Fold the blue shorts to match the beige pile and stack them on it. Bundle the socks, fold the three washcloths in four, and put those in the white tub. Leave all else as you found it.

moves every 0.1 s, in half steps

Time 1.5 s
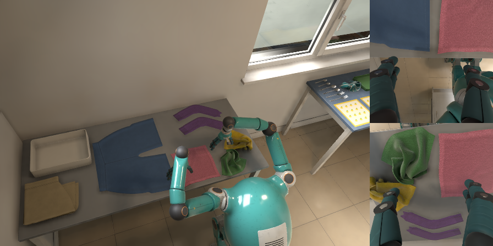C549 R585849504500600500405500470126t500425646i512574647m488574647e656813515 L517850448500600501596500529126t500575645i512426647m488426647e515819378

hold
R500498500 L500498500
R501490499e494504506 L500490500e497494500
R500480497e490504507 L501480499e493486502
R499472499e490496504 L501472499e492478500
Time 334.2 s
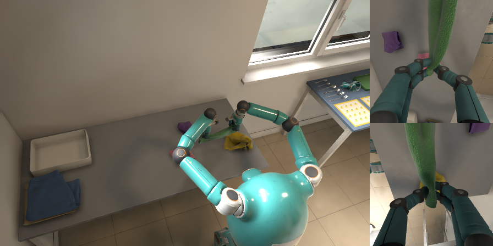C549 R601827526495599513466486593001t500488646i512506647m488506647e675783500 L552827508495599513534514407000t500510645i512494647m488495647e516786439

hold
hold
hold
hold
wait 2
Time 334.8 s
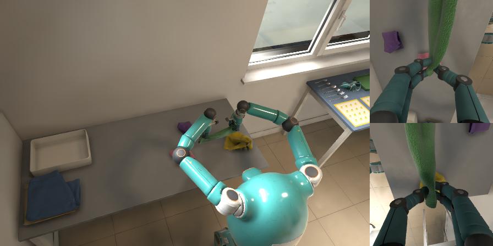C549 R601827526495599513466486593001t500488646i512506647m488506647e675783500 L552827508495599513534514407000t500510645i512494647m488495647e516786439

R501508494 L503508495
R503518488 L505518489498500499500
R505528485498500499500 L505528485
R507534481496500500500 L507534481498502499500
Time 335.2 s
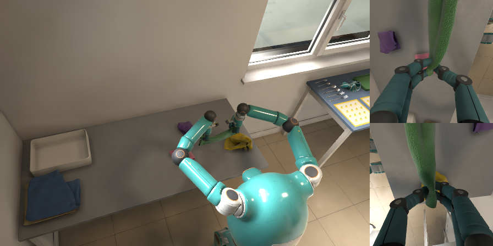C549 R602831523496599512466487593001t500488646i512506647m488506647e677785501 L553831505496599513534513407000t500510645i512494647m488495647e515788438

R507540477 L507540477496502500500
R507544475496500498500 L508546473
R508546473 L510546474496500498500
R507546470496500498500 L508546473
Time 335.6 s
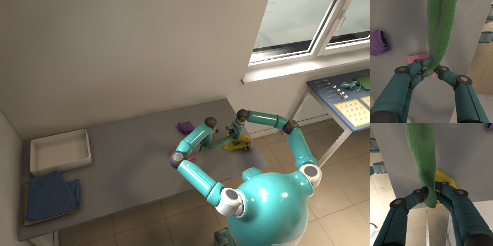C549 R604841518497599510466489593001t500488646i512506647m488506647e679791501 L554841500496599510534511407000t500510645i512494647m488495647e512793435

R509544471 L508544473496500498500
R508544473496502498500e511518501 L509546471496500498500
R508546473496502498500 L509544471496500498500
R507546470496500500500 L509544471496500498500
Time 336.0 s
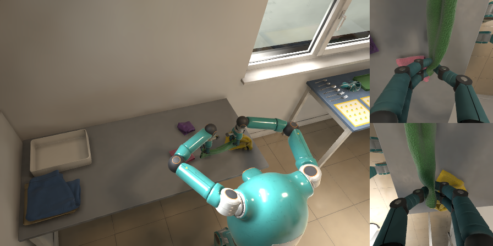C549 R605850512498600508466492594001t500488646i512506647m488506647e681795501 L556850495497600508534508406000t500510645i512494647m488495647e510798433

R509544471494500499500 L509544471496500498500
R510544474495500497500 L508546473495500497500
R508546473495500497500 L508546473495500497500
R506546472495500497500 L508546473495500497500
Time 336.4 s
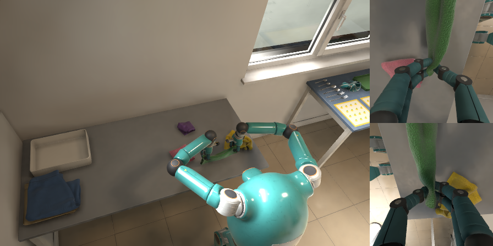C549 R607861506499600504466496594001t500488646i512506647m488506647e683801501 L558861488499600504534504406000t500510645i512494647m488495647e509803430

R509544471495500497500 L509542471495500497500
R510540469494500499500 L510540469495500497500
R511534463492500498500 L511534463495500497500
R513528458493500497500 L513528458492500498500
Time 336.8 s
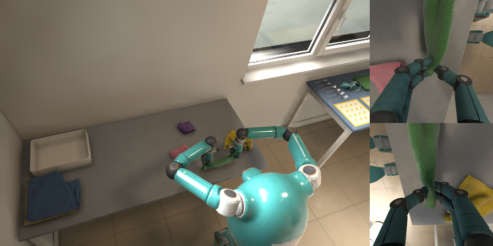C549 R609869498500600499466501594001t500488646i512506647m488506647e684807500 L560869480500600500535500406000t500510645i512494647m488495647e508807428

R513522453495500497500 L515520454493500497500
R515516449495500497500 L516516452495500497500
R517512450495500497500e510504498 L515512449495500497500
R517508450495500497500 L516510448495500497500
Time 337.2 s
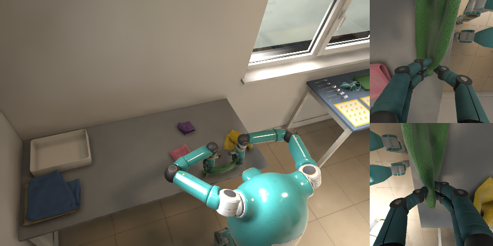C549 R612872489502600496466504594001t500488646i512506647m488506647e686809500 L563872471502600496534495406000t500510645i512494647m488495647e506810425

R515506449494500499500 L515506449496500498500
R515506449 L515506449496500500500
R515502454496500498500 L515502454496500500500
R512500459 L514500460496500498500
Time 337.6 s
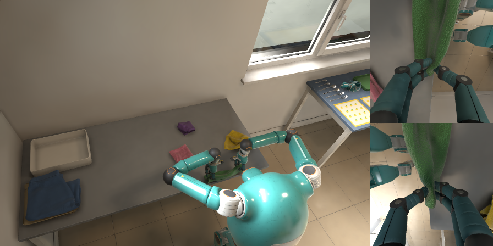C549 R616873477503600493466508594001t500488646i512506647m488506647e687811499 L567873459502600493534493406000t500510645i512494647m488495647e504811421

R509500467496500498500 L511500467
R507502475 L507502475
R504500486 L504500486498500499500
R503500495 L502500496
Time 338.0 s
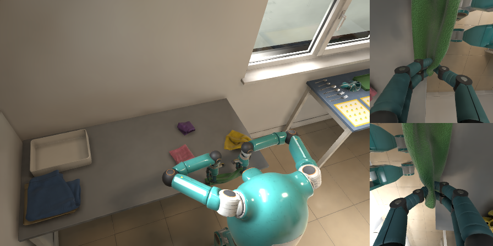C549 R617873473503600492465509593001t500488646i512506647m488506647e687812499 L568873455503600492535491407000t500510645i512494647m488495647e503811420

hold
L500500500
hold
E500501
E500516
E500545
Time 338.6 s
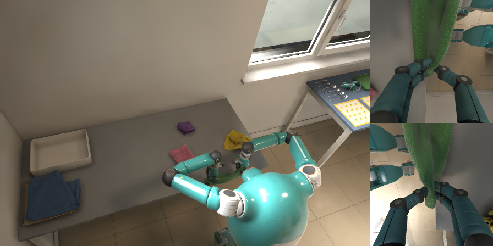C549 R617873472503600492466509593001t500488646i512506647m488506647e687812499 L568873455503600492534491407000t500510645i512494647m488495647e503811420

E500578
E500602
E500607
E500592
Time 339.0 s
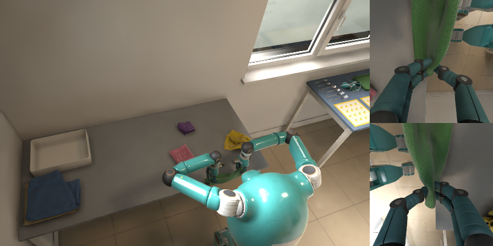C549 R617873473503600492466509593001t500488646i512506647m488506647e687812499 L568873455503600492534491407000t500510645i512494647m488495647e503811420

E500561
hold
hold
hold
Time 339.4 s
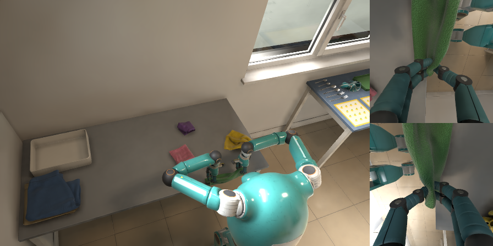C549 R617873473503600492466509593001t500488646i512506647m488506647e687812499 L568873455503600492534491407000t500510645i512494647m488495647e503811420

hold
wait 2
R501504498 L501504498
R501510498 L501510498
R500516496502500501500 L502516496502502501500
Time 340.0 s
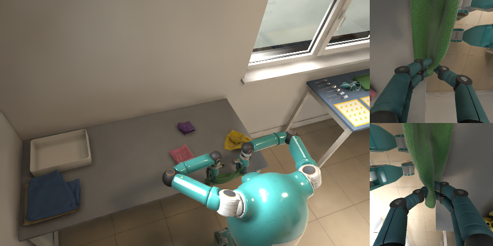C549 R617874472503600492466509593001t500488646i512506647m488506647e687813499 L568874454503600492534491407000t500510645i512494647m488495647e503812420

R500520496 L502518496
R502522496502500501500 L502522496502500501500
R501524498 L500526496
R501526498504500502500 L499526497504500502500
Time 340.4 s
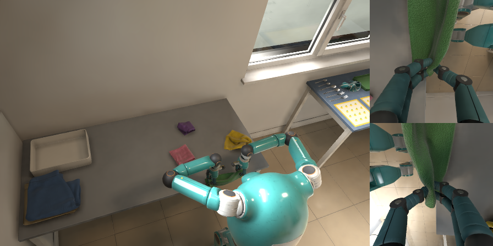C549 R618879472503600493466507594001t500488646i512506647m488506647e688815498 L569879454502600493534493406000t500510645i512494647m488495647e504815419

R499526502507500503500 L499524502508500502500
R500522504509500504500 L500524504510500502500
R498520508509500504500 L498522508509498504500
R495514515508498502500 L497512512507498503500
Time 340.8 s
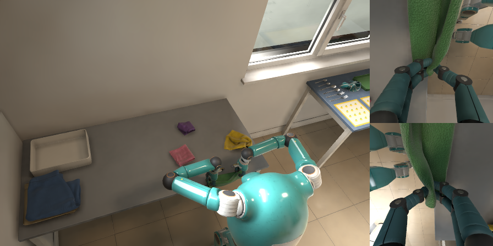C549 R617884473500600499465501594001t500488646i512506647m488506647e688818497 L568884455500600499535499406000t500510645i512494647m488495647e504817418

R494506522504496500500 L495506515505496503500
R493502525504496502500 L493504519
R492502527 L495502520502496501500
R493502530502496501500 L494502522503496499500
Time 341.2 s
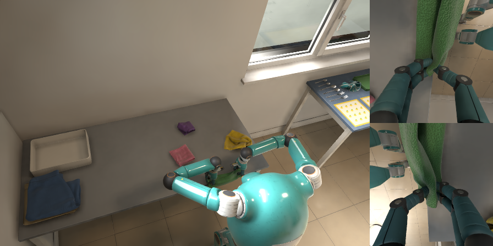C549 R616885477499600502463498593001t500488646i512506647m488506647e688818498 L567884458499600501537502407000t500510645i512494647m488495647e505818419

R493504530502496501500 L493502521504496500500
R492504527502496501500 L493504521
R492502527 L493504521501496503500
R492502527502496501500 L493502521
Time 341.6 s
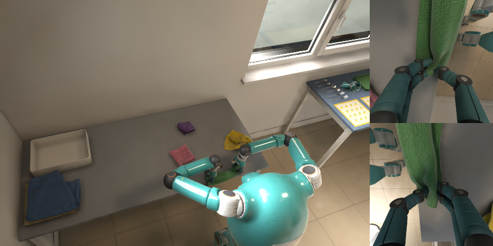C549 R614885482499600503461497592001t500488646i512506647m488506647e687817498 L567885462499600503539503408000t500510645i512494647m488495647e505818420

R491502529e494490504 L491502520500496500500
R492502527500496500500 L491504520500496500500
R492504527 L491504520500496500500
R493502525502496501500 L493502519
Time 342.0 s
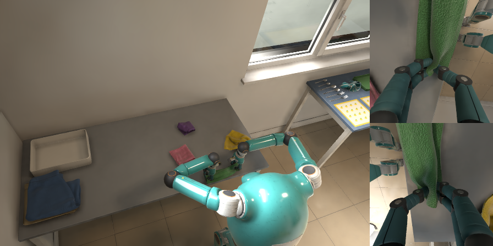C549 R612885488498600502458497591001t500488646i512506647m488506647e686815498 L565884466499600503542503409000t500510645i512494647m488495647e506817421

R493502523 L492504516502498501500
R495504520501498498500 L494504513502496501500
R496504514 L495504511
R498502508
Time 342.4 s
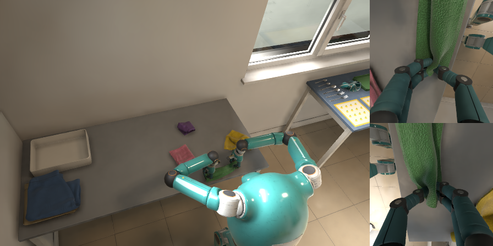C549 R611885491499600503457497590001t500488646i512506647m488506647e685815499 L564884469499600503544504410000t500510645i512494647m488495647e506817421

R500502504
hold
hold
R503502499 L498502499
R504500497 L500498496498500499500
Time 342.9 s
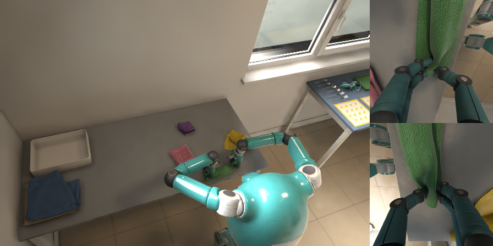C549 R611884492499600503457497590001t500488646i512506647m488506647e685814499 L564884469499600503544504410000t500510645i512494647m488495647e506817421

R503496493498498499500 L501496494
R504494491 L502494490497500501500
R505492489498500499500 L505492489497500501500
R506490487498500499500 L505490489498500499500
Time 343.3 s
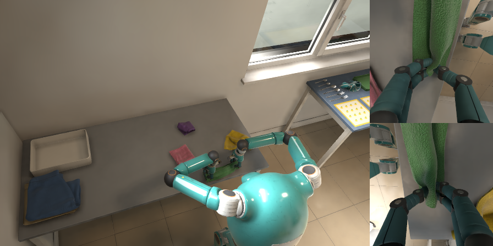C549 R612883490499600502456498590001t500488646i512506647m488506647e686814499 L565883467499600502544502410000t500510645i512494647m488495647e506817421

R505490489496500498500 L505490489498500499500
R502492490 L504492491496500498500
R502494492 L503494493
R503496493498500499500 L503496495
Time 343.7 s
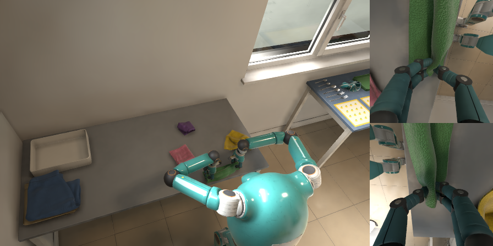C549 R613881488500600501456499590001t500488646i512506647m488506647e686813499 L566881465500600500544500410000t500510645i512494647m488495647e505816421

L502498496
hold
R500500500
hold
Rt500530482i500476487m500476487 Lt500471483i500523487m500523487
Rt500519489i500488492m500487492 Lt500482490i500512493m500512493
Rt500497498i500510499m500509499 L500500500498500499500t500505498i500490499m500489499
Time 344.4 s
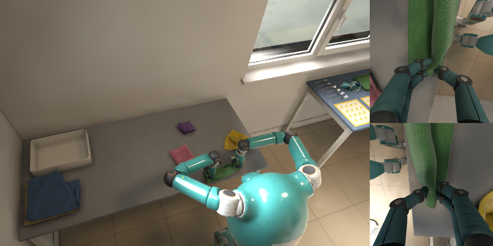C549 R613881488500600500456500590002t500488645i512507646m488507647e687813499 L566881465500600500544500410000t500510645i512494646m488494646e505816421

R500500500498500499500t500480500i500522500m500522500 Lt500522500i500475500m500478500
Rt500477500i500526500m500526500 L500500500498500499500t500526501i500473500m500474500
R498500499498500499500t500481501i500520500m500521500 Lm500479500
Rt500493500i500509500m500510500 L500500500498500499500t500508500i500491500m500489500
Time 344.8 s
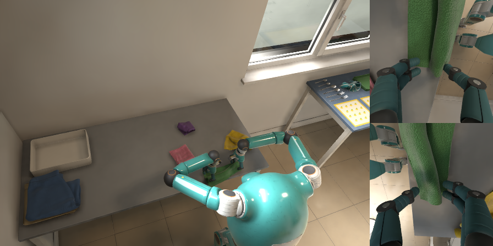C549 R613881487501600499456501590049t500466645i512532646m488532646e686813499 L566881465500600499544499410049t500534645i512468646m488469646e505816421

R500500500498500499500m500503500 Lt500501500m500496500
L500500500498500499500
R500500500498500499500
hold
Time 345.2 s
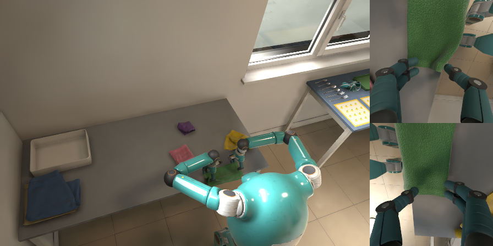C549 R613881487501600498456503590051t500465645i512533647m488533647e686813499 L566881465501600498544498410051t500534645i512466646m488467646e505816421

L500500500498500499500i500501500
R499502502498500499500
L500500500498500499500
R500500500
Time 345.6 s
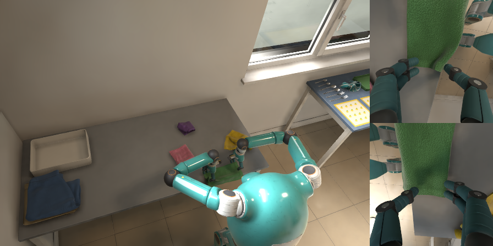C549 R613881488502600497456504590051t500465645i512533647m488533647e686813499 L566881465501600496544496410050t500534645i512467646m488467646e506816421

R501500498498500499500 L500500500498500499500
hold
R500500500498500499500
L500500500498500499500
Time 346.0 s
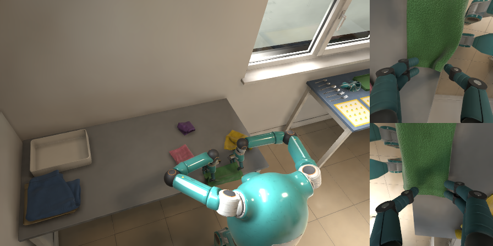C549 R613881488502600496456505590051t500465645i512533647m488533647e686813499 L566881465502600496544495410050t500534645i512467646m488467646e506816422

hold
hold
R501500498496502498500 L502500501498502499500
R502500496493502497500 L505500504495504497500
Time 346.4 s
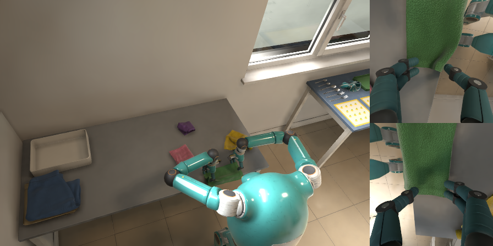C549 R613881487503600495457506590051t500465645i512533647m488533647e685813499 L566881465502600495543494410050t500534645i512467646m488467646e506816422

R503500493491504496500 L506500507489504495500
R504498491487506494500 L506500507485504493500
R504498491483508494500 L507498508484506492500
R503498493481508493500 L507498508484508492500
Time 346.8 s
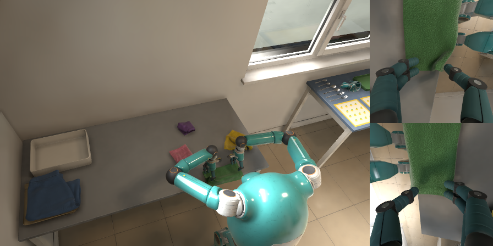C549 R614880485507598483462518591051t500465645i512533647m488533647e685814499 L568880466507598483539482410050t500534645i512467646m488467646e508816425

R503500493482508492500 L506500507483508494500
R503500495484508492500 L504502506483508494500
R502504496487506494500 L503506504487506494500
R503508499493502497500 L503508504491504496500
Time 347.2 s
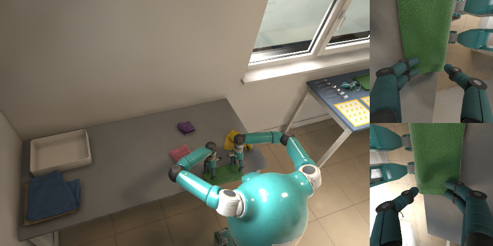C549 R615881484511595472467530590051t500465645i512533647m488533647e683816498 L569881467510595472533470410050t500534645i512467646m488467646e511817429

R503512499496500498500 L502510501
R503512499 L500512500
R500510500 L500512500
R500508500 L500508500
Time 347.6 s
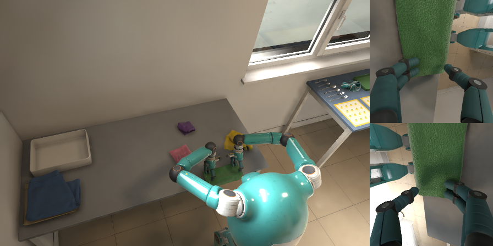C549 R615883484511595471467531589051t500465645i512533647m488533647e683817498 L569883467511595471532469411050t500534645i512467646m488467646e512818430

hold
hold
hold
R497500505 L497500505
R498500510m500499500 L495500511i500499500
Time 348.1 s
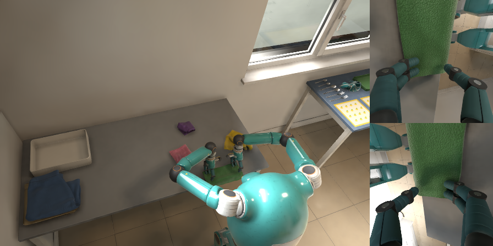C549 R615883484511595471467531589050t500465645i512533647m488533646e683817498 L568883468511595471532469411050t500534645i512468646m488467646e512819430

R495500515 L495500515
R493500519 L493500519m500500501
R492500523 L492500523
R491500524m500501500 L491500524i500499501m500499501
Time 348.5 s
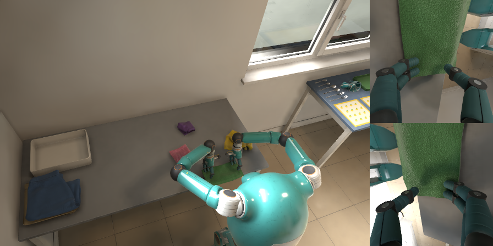C549 R613883489511595471467531589050t500465645i512533647m488532646e681817498 L567883472511595471532469411050t500534645i512467646m488468647e514818431

R491500524 L491502524
R491500524 L491502524
R490500526 L493500525
R492500527m500502501 L490500526i500498500m500498500
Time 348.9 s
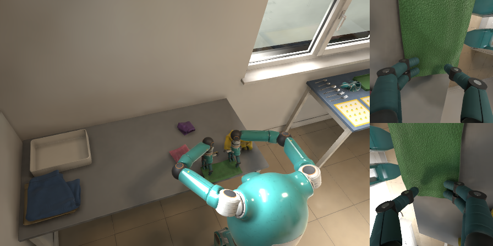C549 R612883493511595471467531589050t500465645i512533647m488532646e678817498 L565883476511595471532469411049t500534645i512468647m488468647e516818434

R493500525e488490501 L490502526
R491500524i500501500 L491502524
R491500524 L491500524
R491502524m500501500 L491500524m500498500
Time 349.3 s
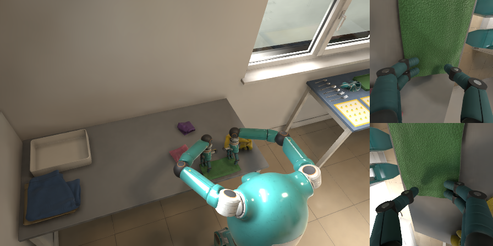C549 R609883499511595471467531589050t500465645i512533647m488533647e675815498 L563883483511595471532469411050t500534645i512467647m488467647e518817436

R492502523 L492500523
R493500521 L493502521
R494500517 L494500517
R496500514 L497500512
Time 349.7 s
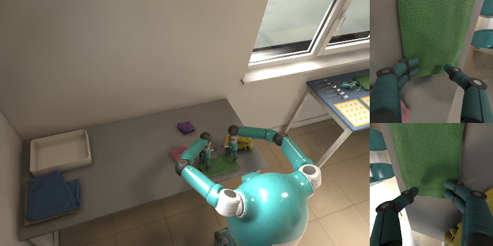C549 R608883503511595471467531589050t500465645i512533646m488533647e672815497 L562883486511595471532469411050t500534645i512467647m488467647e520817438

Li500498500m500498500
L499502502
hold
hold
R500490500504496502500m500501499 L500486500502500501500
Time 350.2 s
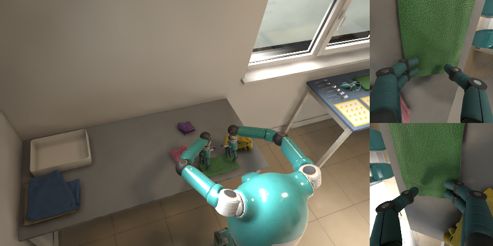C549 R608883504511595471467531589050t500465645i512533646m488533647e672815497 L562883487511595471532469411051t500534645i512467647m488467647e520817439

R501480498507492503500 L500470500505500503500
R501468498511486505500 L498454499507500503500i500500499m500499500
R502466496513482506500m500500501 L496448498509500504500i500501500m500501500
R503476495512474508500 L495452497512500503500
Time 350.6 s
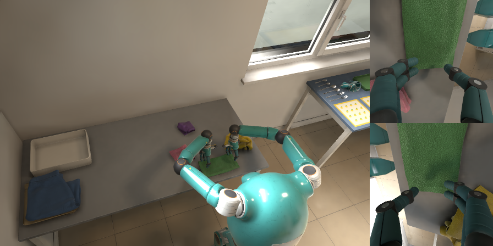C549 R608877504510597480458523588051t500465645i512533646m488534646e675811499 L561875487508597476533475409051t500534645i512466646m488466647e517812437

R504490495507468508500m500499500 L489462495510500502500
R503496495506466507500 L481470493509500504500
R502496496506466507500 L475470493509498504500
R502498496506466507500 L467474489510500502500
